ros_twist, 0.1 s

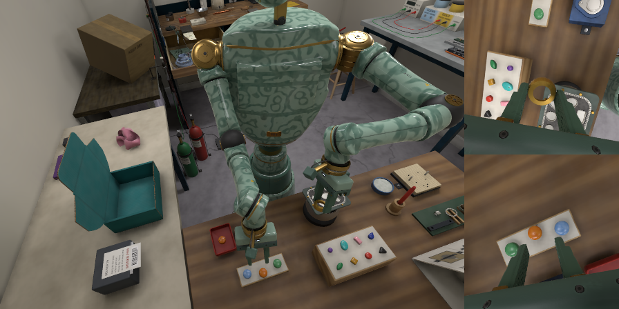R 609 -59 67, 35 8 -93, 18 -98 -2, 40. L 473 126 175, 30 -8 -95, -91 -32 -26, 40. Base. Camera 815 -60 769, -66 -12 -74, -9 99 -8

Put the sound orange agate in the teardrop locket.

right_twist: {linear: {x: 0.007, y: 0.014, z: -0.004}, angular: {x: 0.00, y: 0.00, z: 0.00}}
right_gripper: {position: 0.040}
left_twist: {linear: {x: 0.000, y: 0.000, z: 0.000}, angular: {x: 0.00, y: 0.00, z: 0.00}}
left_gripper: {position: 0.028}
cmd_vel: {linear: {x: 0.000, y: 0.000}, angular: {z: 0.00}}
